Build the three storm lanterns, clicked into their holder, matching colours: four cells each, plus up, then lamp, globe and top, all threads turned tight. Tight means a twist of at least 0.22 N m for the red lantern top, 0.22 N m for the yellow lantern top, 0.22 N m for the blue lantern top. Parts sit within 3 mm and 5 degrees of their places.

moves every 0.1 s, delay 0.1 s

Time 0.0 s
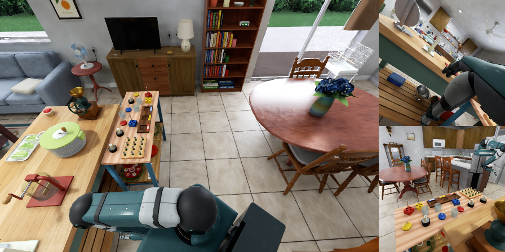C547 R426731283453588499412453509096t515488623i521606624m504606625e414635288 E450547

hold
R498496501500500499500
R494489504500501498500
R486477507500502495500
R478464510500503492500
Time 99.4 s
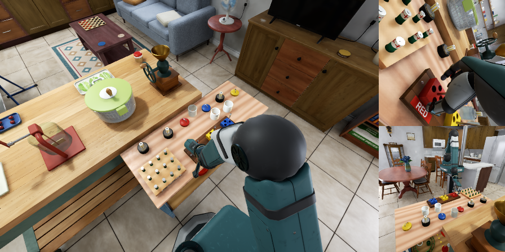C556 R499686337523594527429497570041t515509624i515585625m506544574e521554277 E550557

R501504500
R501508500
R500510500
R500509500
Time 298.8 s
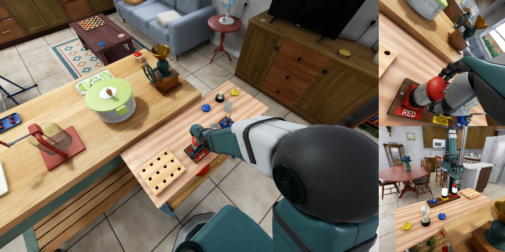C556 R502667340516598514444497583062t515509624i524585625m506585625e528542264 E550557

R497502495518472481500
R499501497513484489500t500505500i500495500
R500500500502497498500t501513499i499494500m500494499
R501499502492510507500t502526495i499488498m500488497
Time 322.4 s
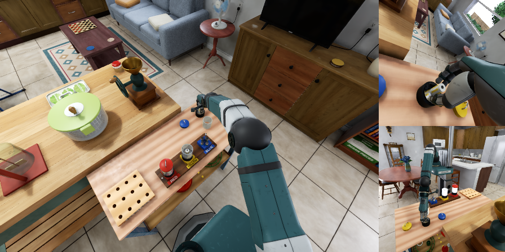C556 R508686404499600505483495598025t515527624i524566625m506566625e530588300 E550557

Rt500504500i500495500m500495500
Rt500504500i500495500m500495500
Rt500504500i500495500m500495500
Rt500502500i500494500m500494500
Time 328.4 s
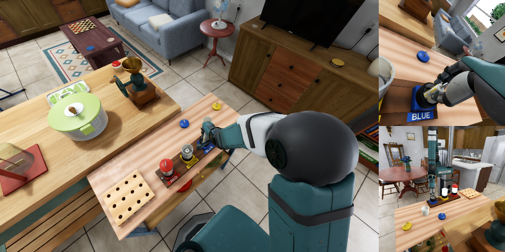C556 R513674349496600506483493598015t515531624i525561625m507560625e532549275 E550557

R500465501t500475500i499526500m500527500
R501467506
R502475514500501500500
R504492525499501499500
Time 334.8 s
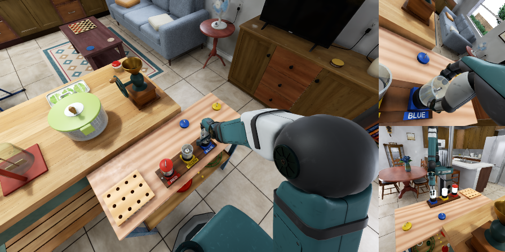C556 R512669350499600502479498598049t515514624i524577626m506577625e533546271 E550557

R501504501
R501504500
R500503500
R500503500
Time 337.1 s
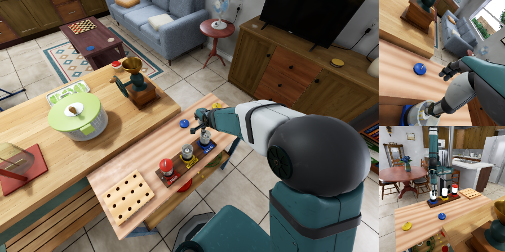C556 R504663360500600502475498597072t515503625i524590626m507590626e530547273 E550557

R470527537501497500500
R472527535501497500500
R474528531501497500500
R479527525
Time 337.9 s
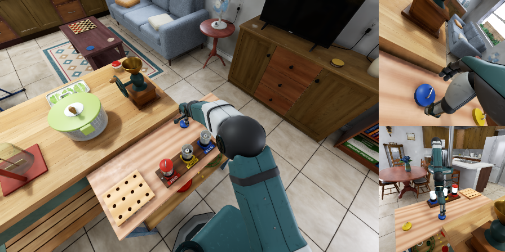C556 R485683384500600501468499595072t515503625i524590626m507590626e520575292 E550557

hold
hold
R500503499
R500508499
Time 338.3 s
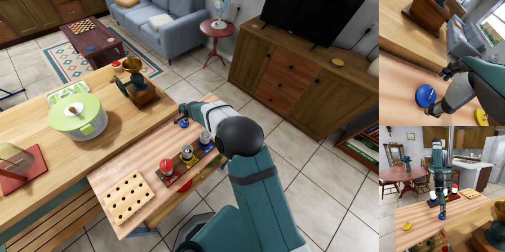C556 R484684385500600502468498595072t515503625i524590626m507590626e519576293 E550557

R500514499
R501518500
R501519500
R500519500
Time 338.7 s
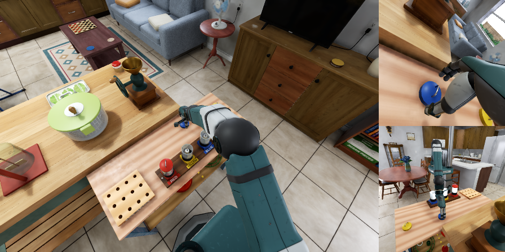C556 R485690384500600502468498595072t515503625i524590626m507590626e519579294 E550557

R500515500
R500511499
R500505500
hold
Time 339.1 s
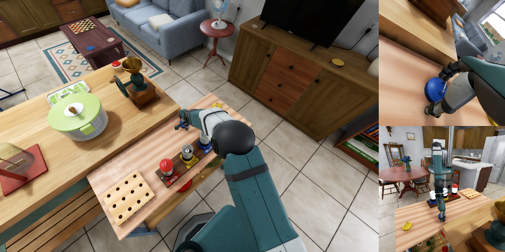C556 R485696384500600502468498595072t515503625i524590626m507590626e518584296 E550557

hold
Rt500504500i500497500m500495500
hold
Rt500504500i500497500m500495500
Rt500504500i500497500m500495500
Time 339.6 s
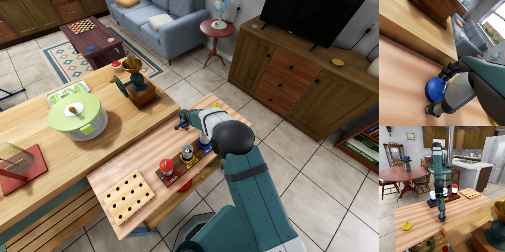C556 R484696384500600502468498595067t515505625i524588626m506586626e518584296 E550557

Rt500504500i500497500m500495500
Rt500504500i500496500m500495500
Rt500504500i500496500m500494500
Rt500505500i500496500m500494500
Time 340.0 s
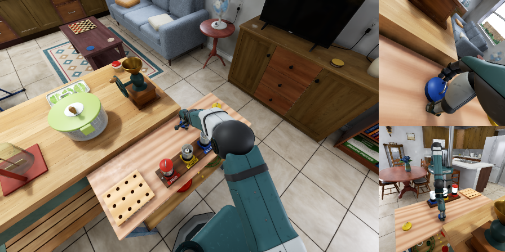C556 R484696384500600502468498595059t515508624i524584626m506580626e518584296 E550557

Ri500496500m500494500
Rt501500500i500495500m500499500
Ri500495500
Ri500495500m500500499
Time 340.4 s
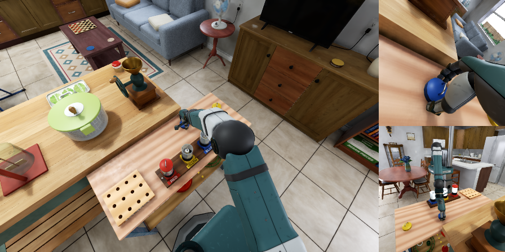C556 R484696384500600502468498595053t515509624i524578626m506576626e518584296 E550557

Ri500494499
Rt500506500i500497499m500497499
Rt500512499i499496499m500494499
Rt500517499i499495499m500493499
R501499500t501515499
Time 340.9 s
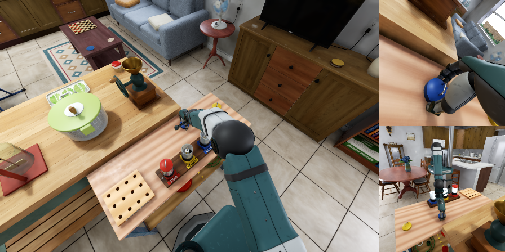C556 R484696384500600502468498595051t515509624i524575625m506575625e518584296 E550557

R501492500t501515499i499493499m500493498
R501482499
R505469492
R511458485500501500500
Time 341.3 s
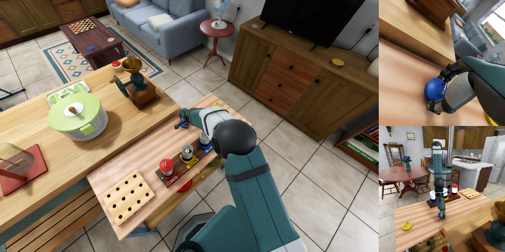C556 R485693384500600502468498595050t515511624i524575625m506575625e519581295 E550557

R519455476500502500500
R525457469500503500500
R530460463499503500500
R533463460499503500500
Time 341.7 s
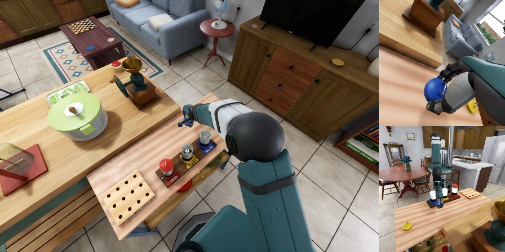C556 R492675375499600503471497596050t515510624i524575625m506575625e524562286 E550557

R533467458499504500500
R533471460499504500500
R528483466499503499500
R522495474499503499500
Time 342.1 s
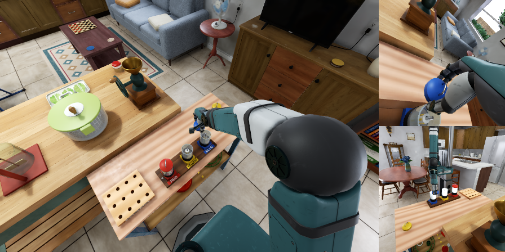C556 R506660357499600503476497597050t515510624i524575625m506575625e532545270 E550557

R513506485499502500500
R506511494
R503509498
hold
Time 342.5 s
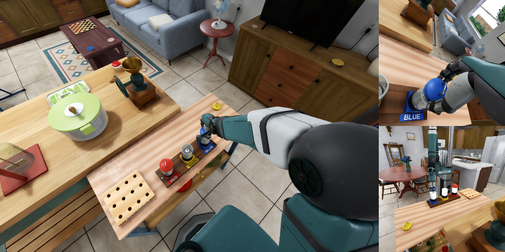C556 R512661350500600502479498598050t515510624i524575625m506575625e534542266 E550557

hold
hold
R500501502499500500500
R500503504498500500500
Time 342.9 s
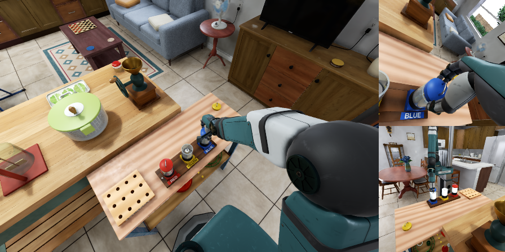C556 R512662349500600502479498598050t515510624i524575625m506575625e534542266 E550557

R500504503
R500503501
R500503500500500500500
R500504499
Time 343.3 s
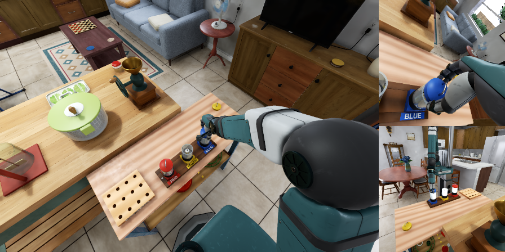C556 R512663350500600500479500598050t515510624i524575625m506575625e534543268 E550557

hold
R500501500
hold
hold
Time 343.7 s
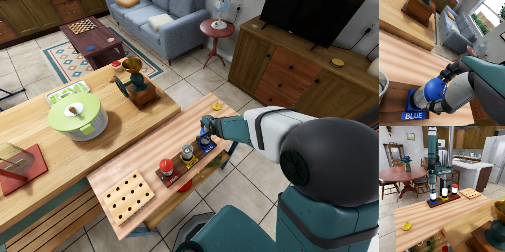C556 R512665350500600500479500598050t515510624i524575625m507574625e533544269 E550557

hold
R500501500500501501500
R501501500499505504500
R502501500499511508500
R503501500499518513500
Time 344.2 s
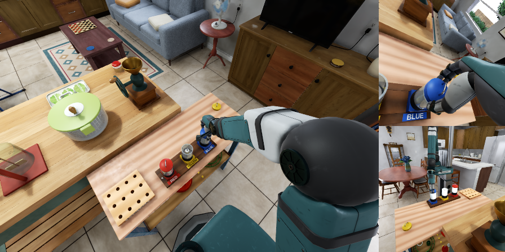C556 R512665350496600499485500599049t515510624i524575625m507574625e534544269 E550557

R504501499500523517500
R504502499502526520500
R503502498504525521500
R503502497506524522500
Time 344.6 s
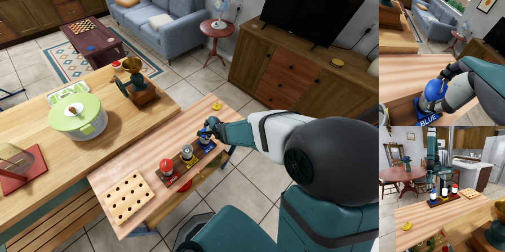C556 R513665350471595506519499598049t514510624i524575625m506574624e535543269 E550557

R503503497507522522500t502511499i500495499m500495499
R502502497507517518500t501504500i500498500m500498500
R502502497507511513500t500499500i500501500m500501500
R501501498504506507500t500496500i500503500m500503500
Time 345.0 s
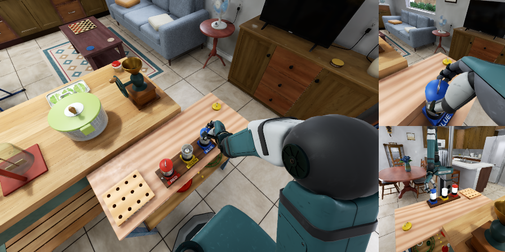C556 R513665350448581528547500588051t514510624i524576626m507576625e535545271 E550557

R500500499501501502500t500499500i499500500m500500499
R499500499498495494500t500498500i499501500m500501500
R499499499496488486500t500497500i500507500m500507501
R497498501493477476500t501500500i500508500m500509501
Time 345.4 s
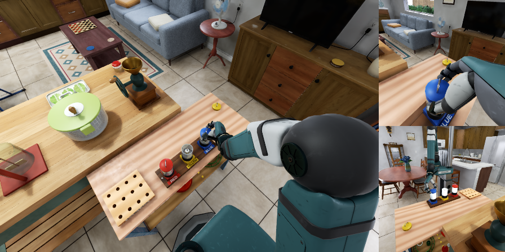C556 R513665350451584525544499590056t514508624i524579626m507578624e535545271 E550557

R495497503492467467500
R494497503495460465500i500502500m500502500
R494498501499458466500i500499500
R494499499505457468500t500501500
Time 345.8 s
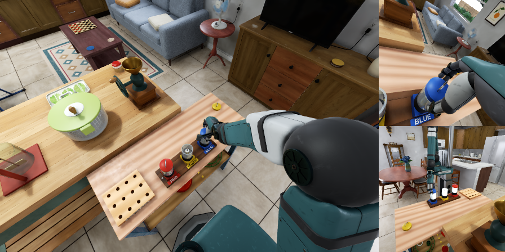C556 R513665350490599503493497600063t515508624i524586626m507586625e534543268 E550557

R495500497511457469500
R496502495517458470500
R496503494521462471500t500505500i500496500m500495500
R497502495520472478500
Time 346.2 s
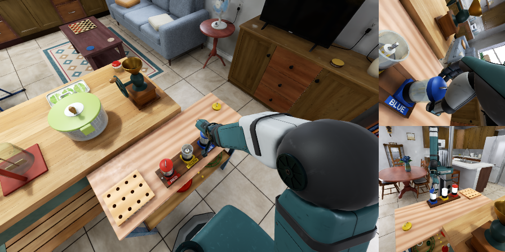C556 R512665349528592528434497575061t515509624i524585626m507585625e532543268 E550557

R499501497514484487500t500505500i500496500m500495500
R500501499502497498500i500499500m500499500
R501499502491509508500t500508499i500497499m500497499
R502498504483523519500t501512499i500495499m500494499
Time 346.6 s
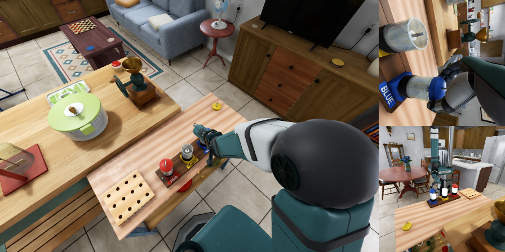C556 R512665349534583545422498562053t515513624i524581626m507581625e530544268 E550557

R503497505479534526500t501512499i500495500
R504497505481540530500t502513499i499494500m500493499
R505498504486543531500t502509499i499495499m500495499
R505499502492543532500t502507500i500497500m499496500
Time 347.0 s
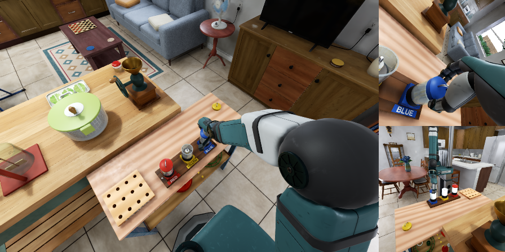C556 R512665349509599507464497593049t514515624i524579626m507579625e533543268 E550557

R506501500497543533500t502505500i500498500m499497500
R506501498503541535500t502505500i500499500m500498500
R506503496508537535500t501503500i500499500m500499500
R505503496509527529500t500501500i500499500
